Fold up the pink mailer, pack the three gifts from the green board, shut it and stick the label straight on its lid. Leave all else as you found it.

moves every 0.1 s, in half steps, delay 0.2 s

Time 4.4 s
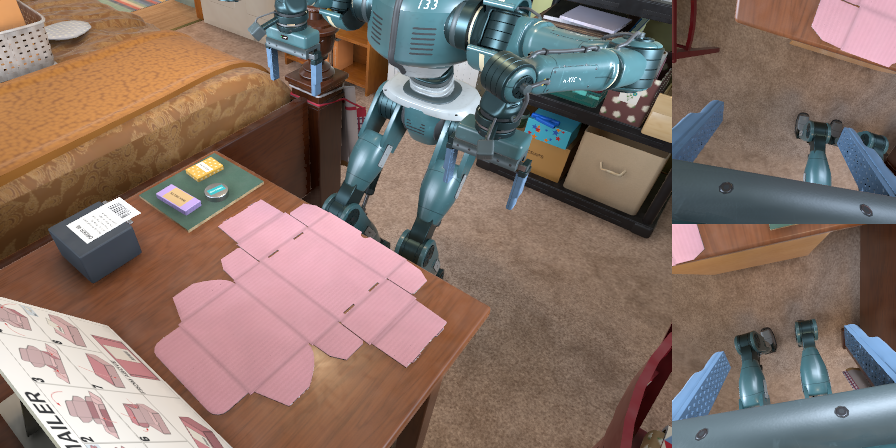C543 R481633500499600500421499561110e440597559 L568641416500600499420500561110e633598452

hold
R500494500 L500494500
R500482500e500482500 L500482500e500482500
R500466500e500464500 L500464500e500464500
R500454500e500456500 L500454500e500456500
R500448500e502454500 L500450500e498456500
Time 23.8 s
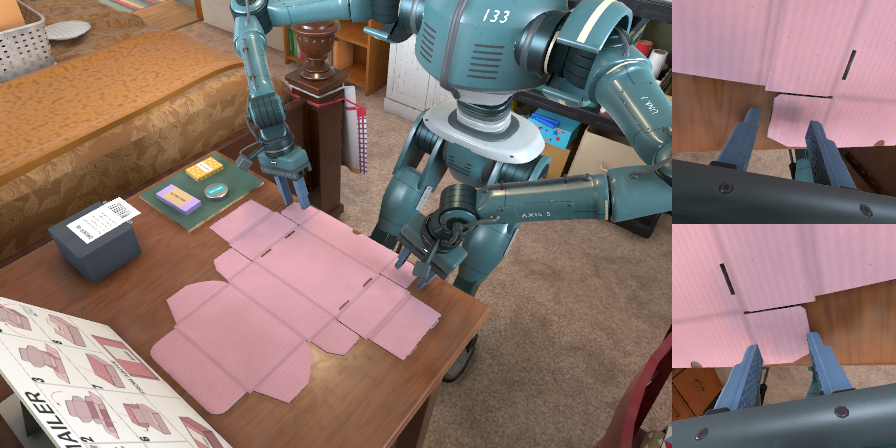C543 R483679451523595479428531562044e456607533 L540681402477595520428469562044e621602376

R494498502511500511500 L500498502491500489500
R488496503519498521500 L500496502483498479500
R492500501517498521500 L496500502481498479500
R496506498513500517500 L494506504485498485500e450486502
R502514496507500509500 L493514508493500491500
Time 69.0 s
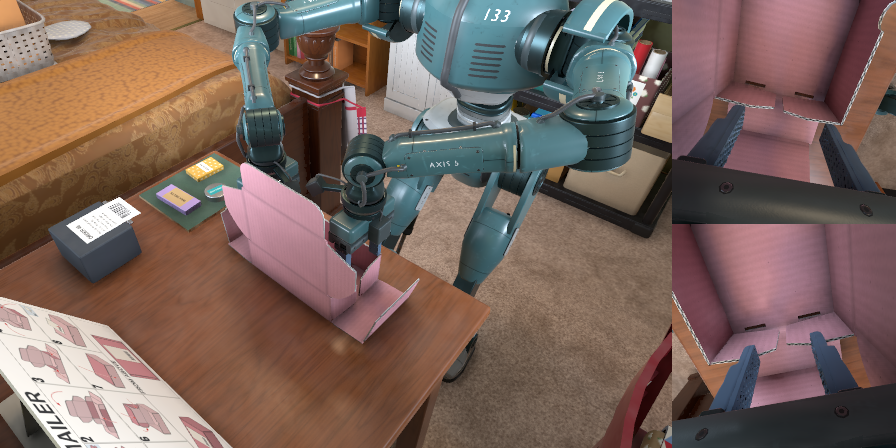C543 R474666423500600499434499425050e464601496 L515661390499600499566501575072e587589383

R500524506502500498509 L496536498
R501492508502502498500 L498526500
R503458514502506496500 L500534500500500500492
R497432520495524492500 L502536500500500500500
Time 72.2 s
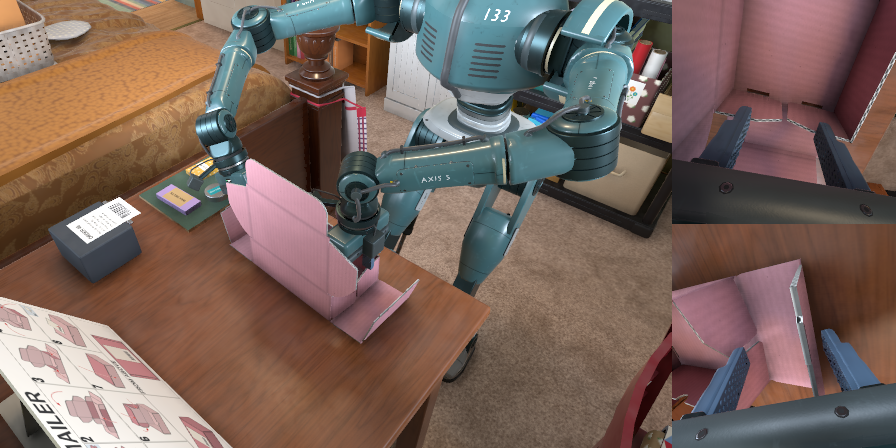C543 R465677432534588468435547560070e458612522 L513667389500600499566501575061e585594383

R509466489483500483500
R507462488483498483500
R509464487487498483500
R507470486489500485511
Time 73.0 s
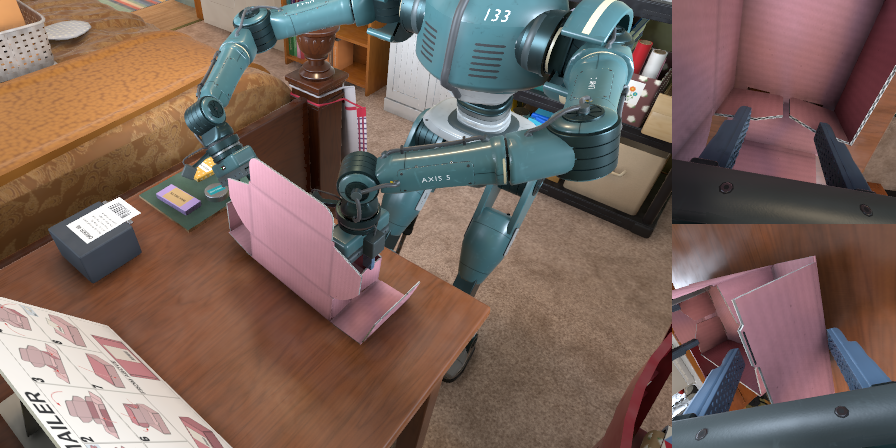C543 R467667431549574455445567551085e458614527 L513667389500600499566501575061e585594383

R505526492496500494500
R513506485494500494500
R515488481493500491500
R520472477491500489500
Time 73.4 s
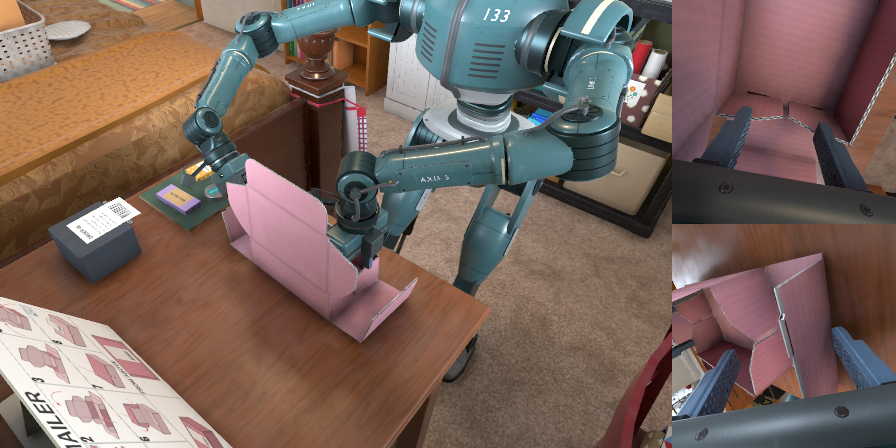C543 R466672431552571452448571548089e458617528 L512667389499600499566501575060e585594383

R524464476489500487500
R524460476487500485500
R530460470485498481500
R537466465481498479500
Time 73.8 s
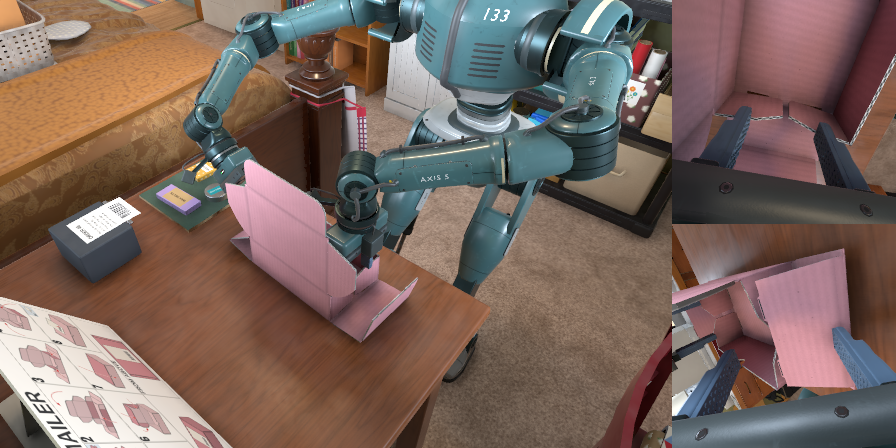C543 R469666429556564447453577544089e459617528 L512667389499600499566501575061e585594383

R539480465481498481500
R536494471485498481464
R526510478489498485500
R515524487495498492500
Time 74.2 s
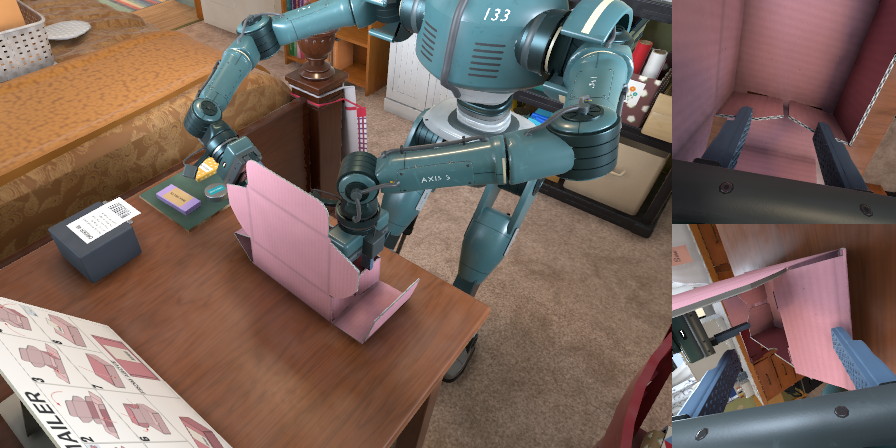C543 R473657425562552441461585535086e459619528 L513667389499600499566501575059e585594383

R506532494500498498500 L504536502502502498500
R504532496504498500491e501502492
R506528494
R506526494506500502500
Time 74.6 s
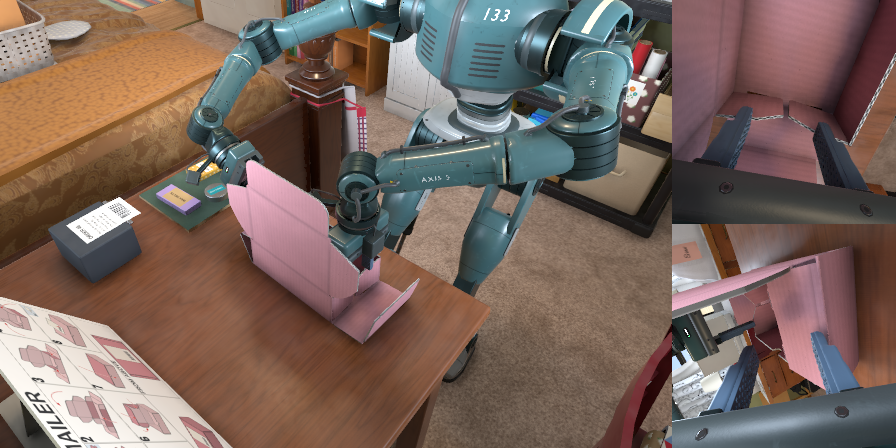C543 R474659424563549440463587533047e460621527 L513667389499600499566501575059e585594383

R511532491524498522500
R513538489543498543500
R509542487546504555500
R505544488542510561500
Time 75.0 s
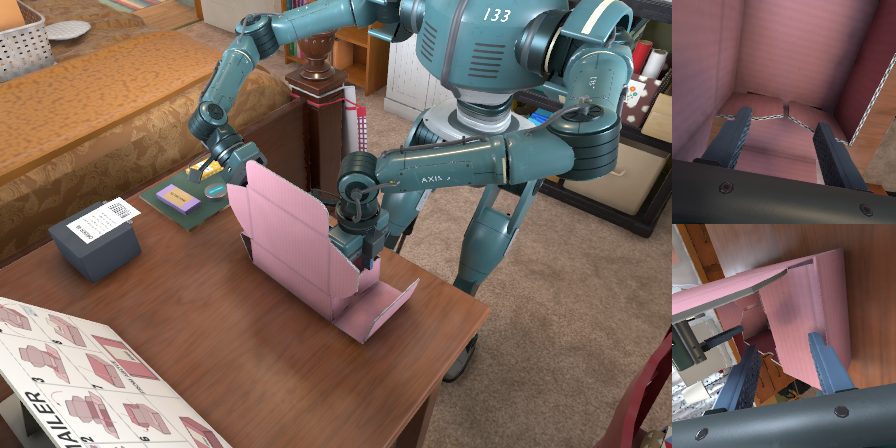C543 R475660423556563447453577542046e459617526 L513667389499600499566501575059e585594383

R499546486535512567500e505436434
R491548485527510568500
R483552485513508565497
R475558484500508558491
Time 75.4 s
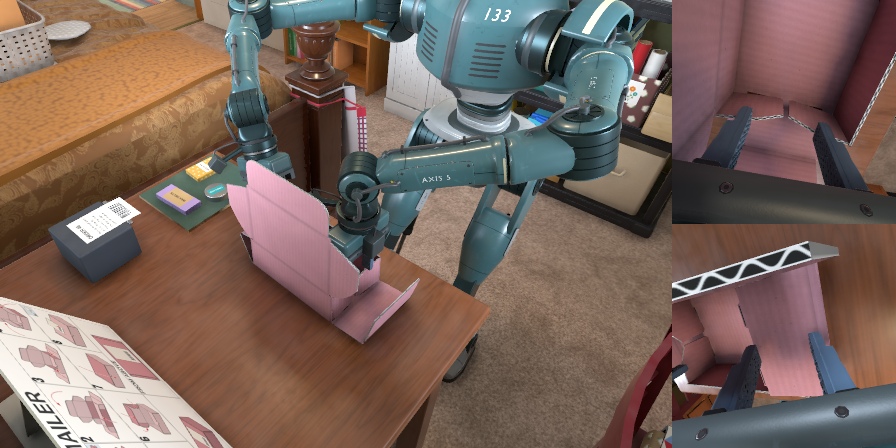C543 R477663421515594468430533564047e458601513 L513667389499600499566502575059e585594383

R475568488491504547500
R469580486483502543493
R492510493502500498500 L492510493502500498500
R498510498509500483500
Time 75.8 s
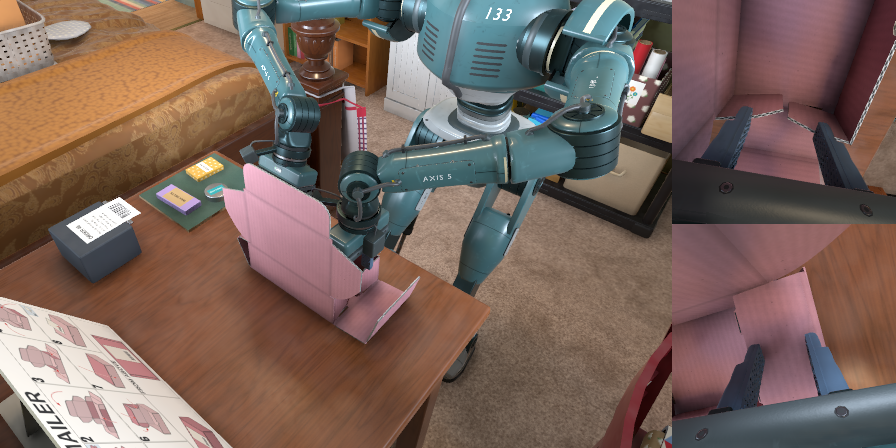C543 R475664419474591467426503567039e461594503 L513667389498600499566502575059e585595384

R496512494500500496506
hold
L504510500
hold
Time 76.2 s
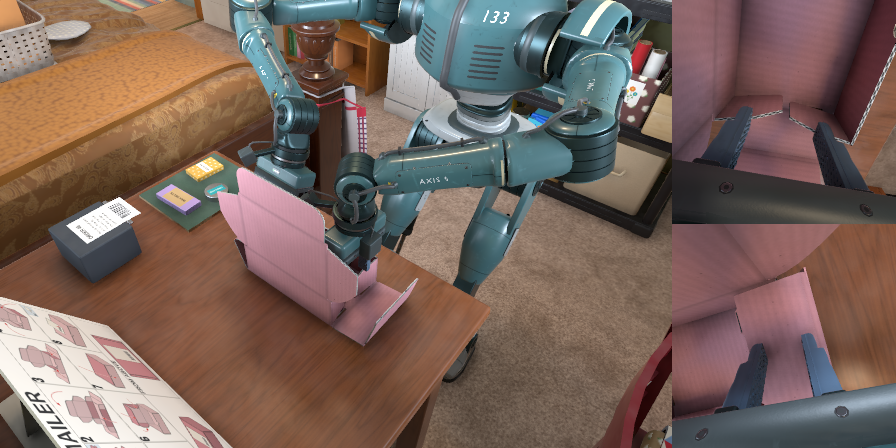C543 R474664418476592469426504568038e461594502 L511667388498600499566502576059e585594383

L504512502
L510524507500502498500
L517540511502504496500
L519546511
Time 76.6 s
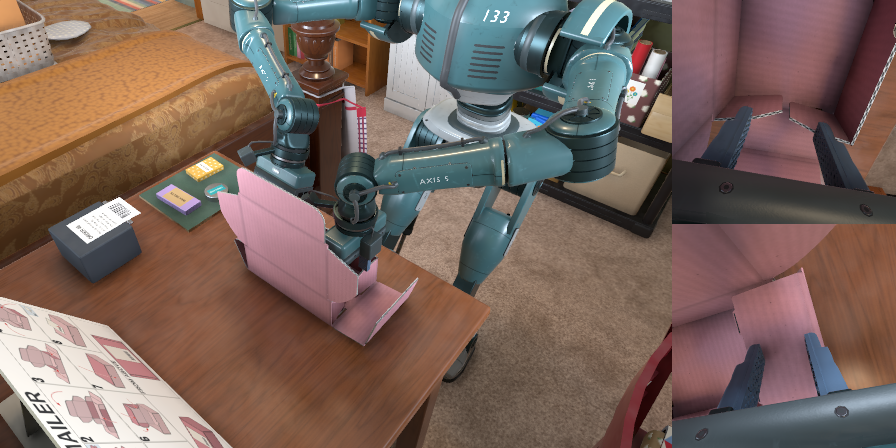C543 R474664418476592469427504568040e461594503 L511667388498600499566502575060e585594383

hold
hold
R498506504511492489540 L514546507502498494500
R491502509518486479540 L510546503502494494500
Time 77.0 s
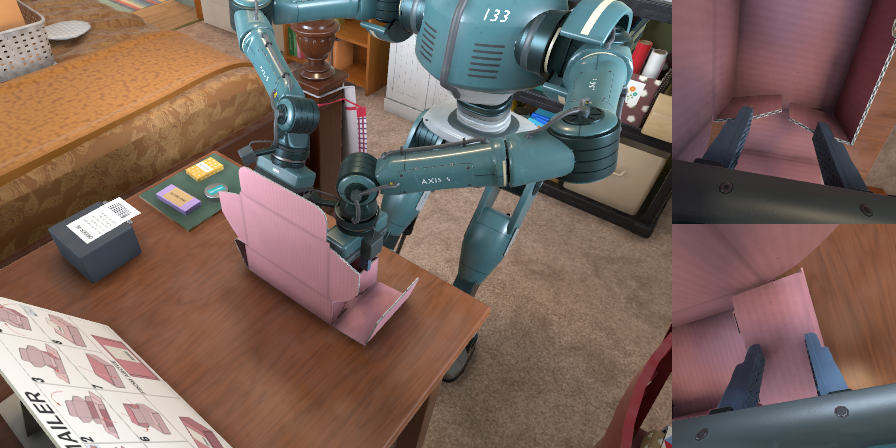C543 R474664418476592468426504568040e461594503 L512667388498600499566502575058e585595383

R479498515516488471540
R471496516513494463538
R467502520505494454500
R470512524498494448500
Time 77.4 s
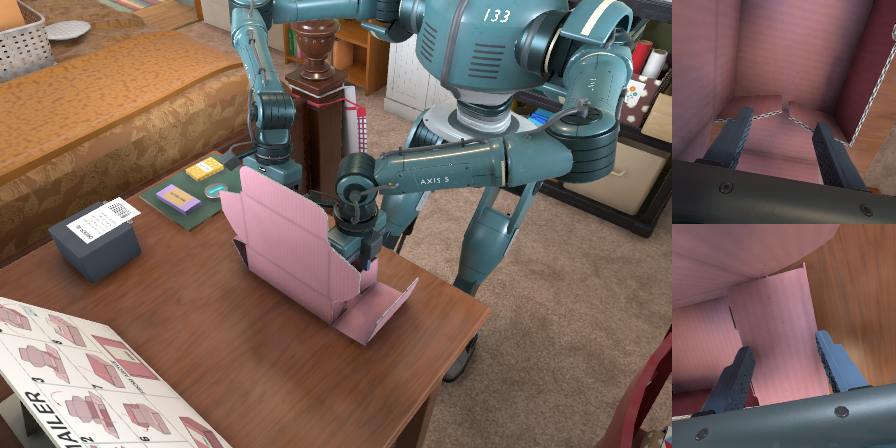C543 R472663421491596475423509563059e460595505 L511667388498600500565501576058e585595384

R472522524486494443500
R475530518474494442500
R485536509468496450500
R496536500469498458500e508558523
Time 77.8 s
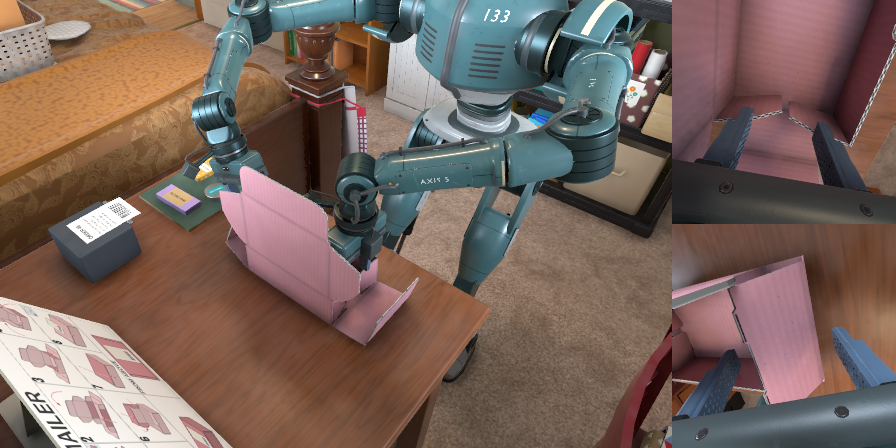C543 R465666427534589471431545557088e458603514 L511667388498600499565502576058e585595384

R498524496482500477500
hold
R500504496500500500500
R500504498500500500500
